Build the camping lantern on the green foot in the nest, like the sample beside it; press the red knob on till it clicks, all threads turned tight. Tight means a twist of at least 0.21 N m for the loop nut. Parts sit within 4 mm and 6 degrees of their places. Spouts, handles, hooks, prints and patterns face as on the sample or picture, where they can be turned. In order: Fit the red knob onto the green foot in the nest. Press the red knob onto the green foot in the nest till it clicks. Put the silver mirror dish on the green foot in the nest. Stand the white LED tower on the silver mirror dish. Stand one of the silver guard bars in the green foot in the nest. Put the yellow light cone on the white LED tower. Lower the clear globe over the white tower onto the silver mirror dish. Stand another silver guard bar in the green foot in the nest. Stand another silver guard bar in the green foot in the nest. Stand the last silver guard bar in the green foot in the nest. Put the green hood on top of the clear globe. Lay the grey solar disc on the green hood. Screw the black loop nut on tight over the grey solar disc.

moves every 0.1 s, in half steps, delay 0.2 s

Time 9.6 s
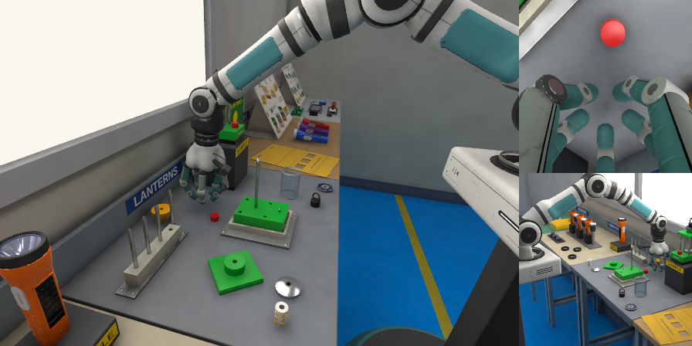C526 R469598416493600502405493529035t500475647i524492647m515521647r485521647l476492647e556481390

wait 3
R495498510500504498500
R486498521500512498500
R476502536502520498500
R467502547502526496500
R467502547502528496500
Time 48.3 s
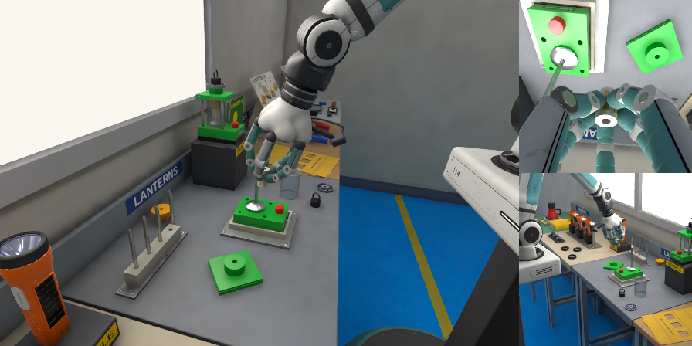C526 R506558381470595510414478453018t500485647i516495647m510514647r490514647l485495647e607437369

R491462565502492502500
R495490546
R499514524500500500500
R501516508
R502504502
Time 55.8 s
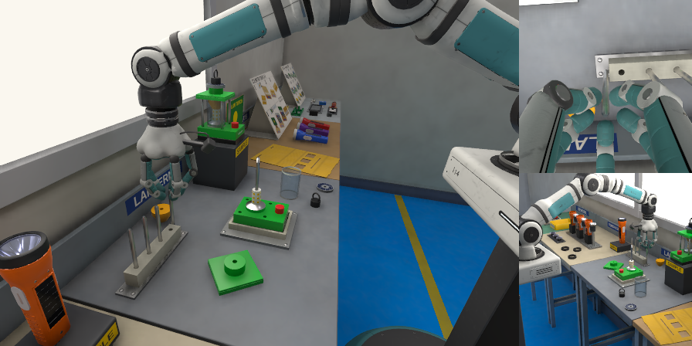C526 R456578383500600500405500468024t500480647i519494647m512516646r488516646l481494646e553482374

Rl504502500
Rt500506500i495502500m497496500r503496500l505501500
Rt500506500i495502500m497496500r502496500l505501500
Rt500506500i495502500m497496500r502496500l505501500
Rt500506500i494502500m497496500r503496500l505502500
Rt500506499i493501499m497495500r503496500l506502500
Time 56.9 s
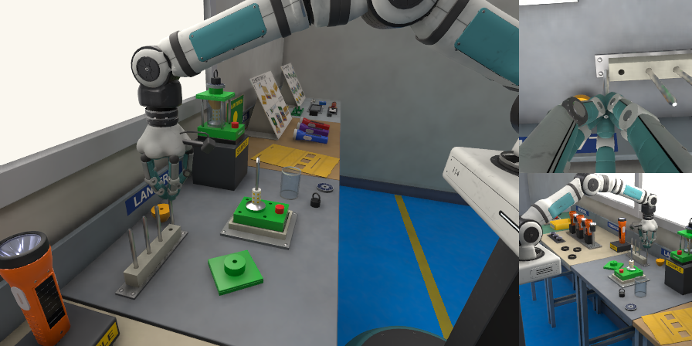C526 R456578383500600500405500468006t500492648i509498651m506510648r493510648l490497651e553482374

Rt500510495i488502491m492488492r508489493l512505490
Ri488501493m492489493r507490493l511505492
Ri489501494r508490493
hold
R502494502
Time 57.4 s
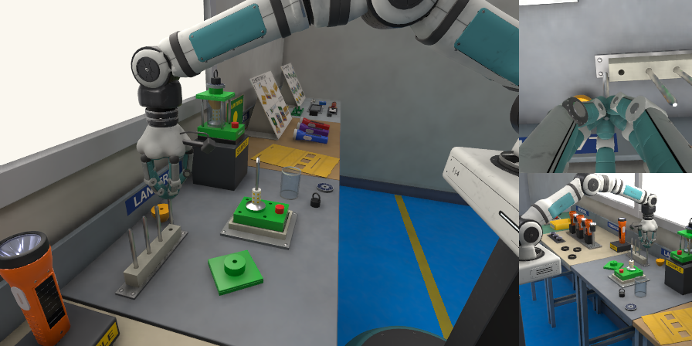C526 R456578383500600500405500468004t500493648i509499647m506509647r493509647l491497647e553482374

R502482502
R504464500i487503492m491489492l511505493
R506438501
R512422501
R542436504500502500500
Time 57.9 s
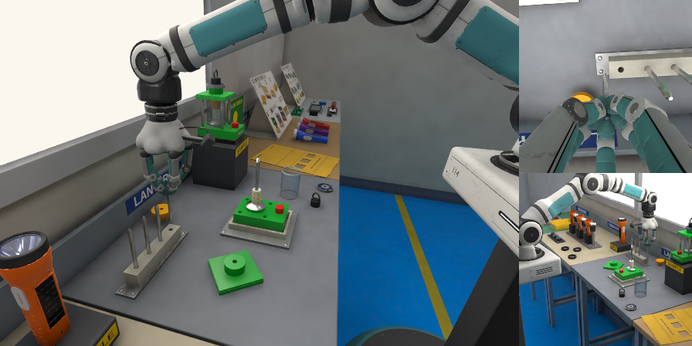C526 R456573383500600500405500468004t500493648i509499647m506509648r494510647l491498647e554479374

R576460508500504500500
R593476510500506500500m491489492l510506493
R599486511
R599492511500504500500
R599494511500506500500
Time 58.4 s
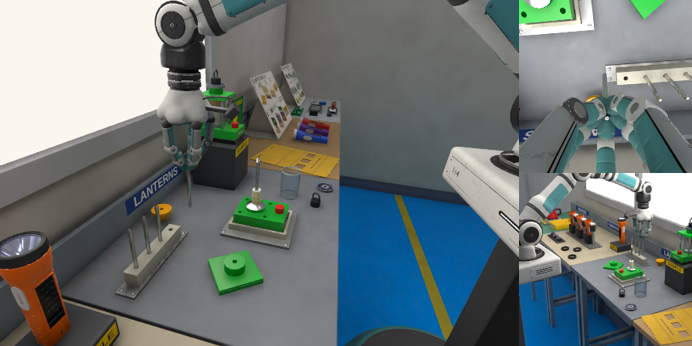C526 R473561385499600500404499471004t500493648i509499647m506509648r494510647l491498647e570459374

R599492511500506498500
R597492510500506498500
R591498510500506498500
R582506509500506498500l509506494
R554516506
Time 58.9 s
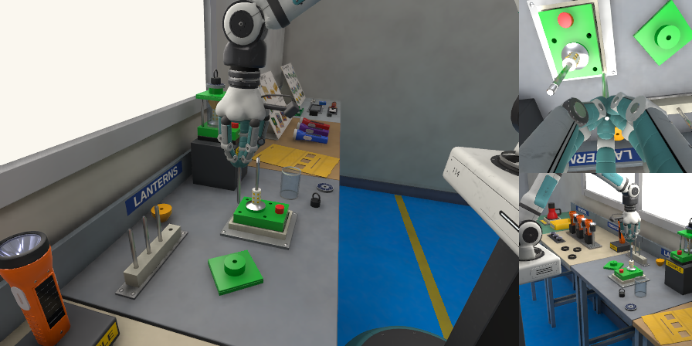C526 R500559388499600500403499476004t500493648i509499647m506510648r494510647l491498647e589445374

R524522505
R506516503
hold
R504498500
R504498500
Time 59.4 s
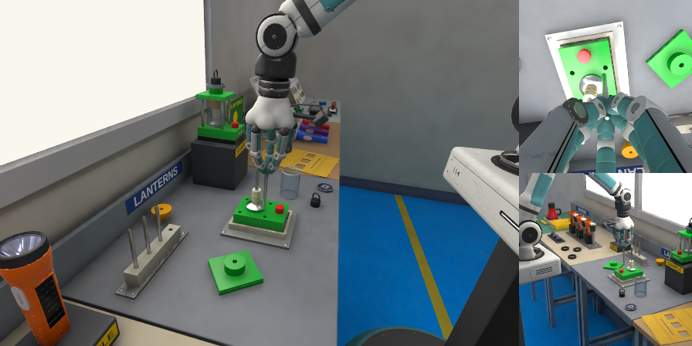C526 R509563389500600500402500478004t500493648i509499647m506509648r494510647l491498647e592443374

hold
R502504502498500500500
R502508504494500497500l508505495
R502508504494500497500
R502508502496500498500
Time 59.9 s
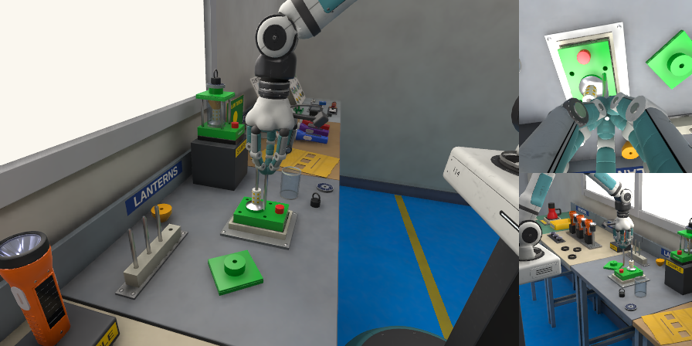C526 R509564389500600499403500478004t500493648i509499647m506509648r494510647l491498647e591444375

R502510500496500498500
R502510502t500510494r508489492
R502510502
R502510502
R504510500
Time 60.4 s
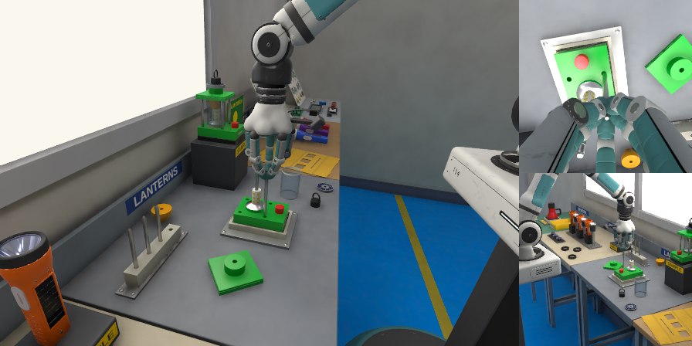C526 R509567389503600496403502478004t500493648i509499647m506510648r494510647l491498647e589445376

R504508500
R502508500
R502510502l508505495
R502510502
R502510502
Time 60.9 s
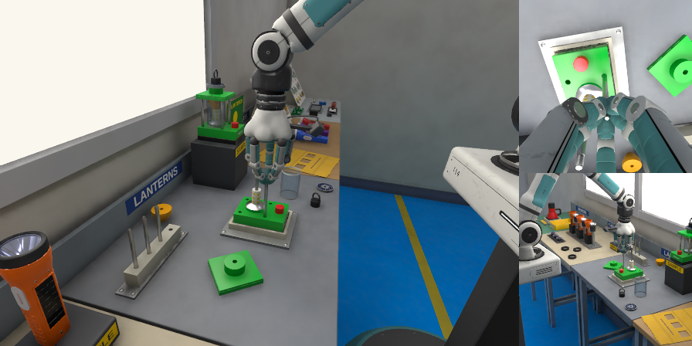C526 R509570389503600496403502478004t500493647i509499647m506510648r494510647l491498647e587446376

R502510500
R502508500l507505495
R502504500
hold
hold
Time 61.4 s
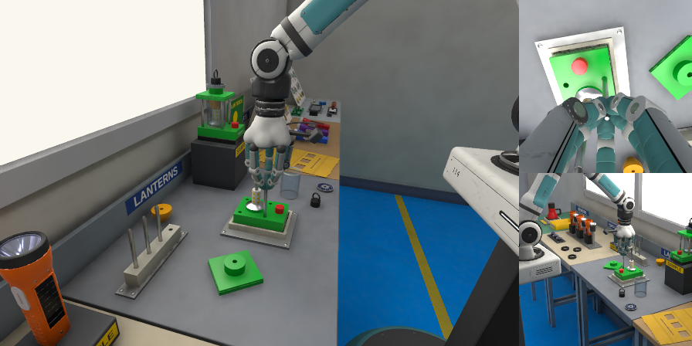C526 R509573389503600496403502478004t500493647i509499647m506509648r493510647l491498647e586447376

R502498502t500508496i489502494m493491494r507491494l506504497
R502500502t500503499i496501498m498496498r503496498l502502499
Rt500499500i501500500m500501500r500501500l500500499
Rl500500499
Rt500499499i501500499m500501499r500500499l499500499
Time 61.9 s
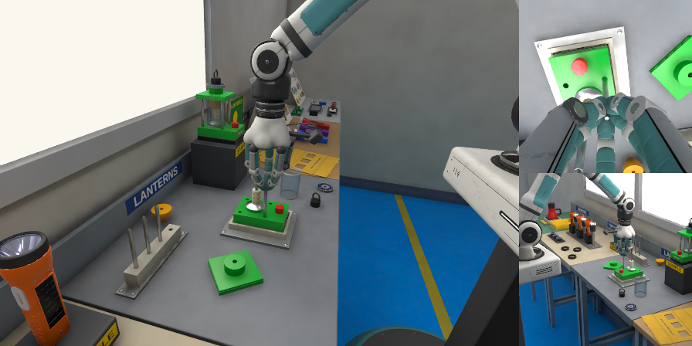C526 R509574390503600496403502478005t500492648i509499648m506510648r493510647l490498647e586447376

Rr499500500l499500500
Rt500497500i503499500m501502500r498502500l497499500
R502496500t500493500i505498500m503504500r496505499l494498500
R502480500500502502500i504498500m502502499r497503499l496498500
R502460502501504506500t500496499i502498500m501500499r499501500l499499500
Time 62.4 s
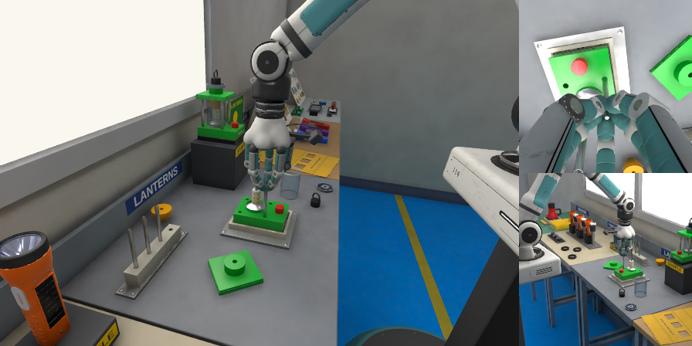C526 R509574390503600496403502478011t500490647i512498647m508513648r491512647l488497647e586447376

R500442502502508514500t500499499m500498499r501499500
R492434503506512523500r502498500
R477438504507512529500
R465452506507512531500r501498500
R461474508507512531500
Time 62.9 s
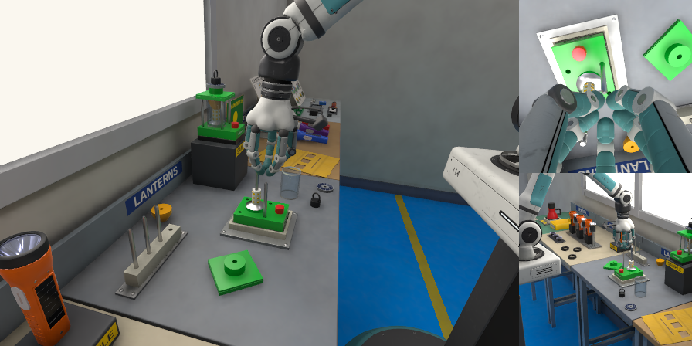C526 R507561390489599499402489485015t500485646i514496647m509513647r491513647l486496647e598441374

R459494506505514531500
R449510507501516530500
R437522509499516526500
R424534512498514518500
R418542513497512510500
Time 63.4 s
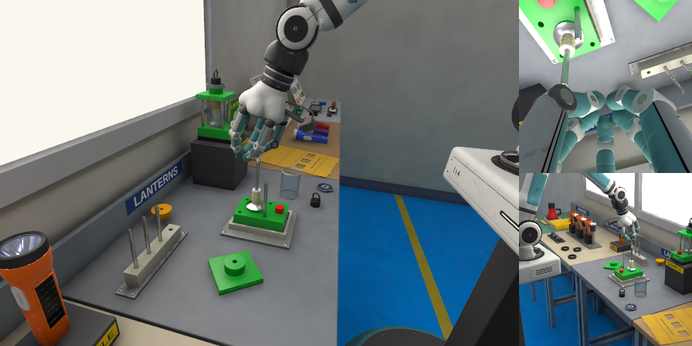C526 R493558391462592506408462497014t500485646i514496647m509512647r491512647l486496647e597441373

R416548513496512504500
R416546513494512501500
R416546513494512501500
R416546513494512503500
R416546511494512503500
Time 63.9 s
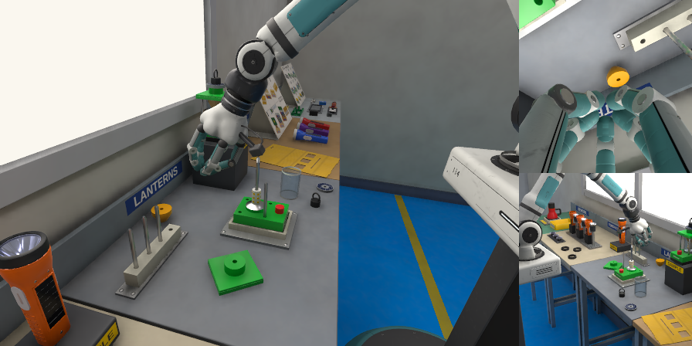C526 R469570394457590507410457510014t500485646i514496647m509512647r491512647l486496647e575455376

R418544511494512501500
R433546509494510495500
R453546507493508489500
R473538505495504489500
R492524503497502490500
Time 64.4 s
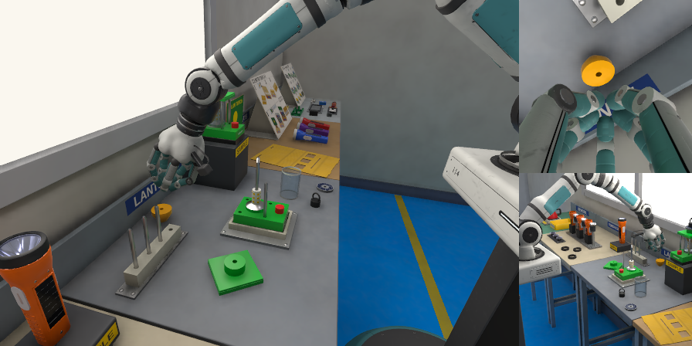C526 R448583397461592506411460522014t500485646i514496647m509512647r491512647l486496647e558475379

R500510502
hold
hold
hold
R502500500t500497500i504498500m502503500r498503500l496498500
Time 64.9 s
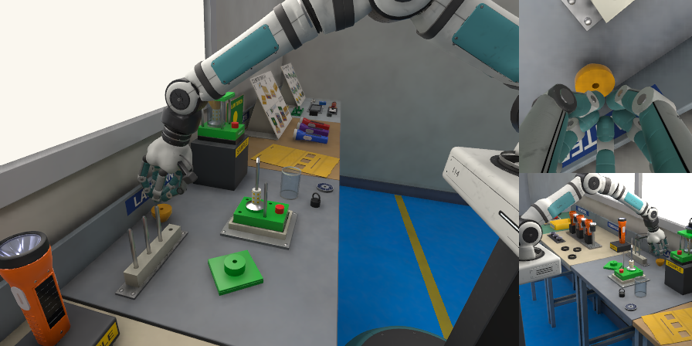C526 R445588397466594505409466524014t500485646i514496647m509512647r491512647l486496647e555480379

Rt500493500i507497500m504506500r496506500l493497500
R504502502t500490500i510497500m506508500r494509500l490497500
R504502502t500489500i511497500m507509500r493510500l489497500
R502502502500498500500t500489500i511496500m507510500r493510500l489496500
R502502502t500489500i511496500m507510500r493510500l489496500
Rt500489500i511496500m507510500r493510500l488496500
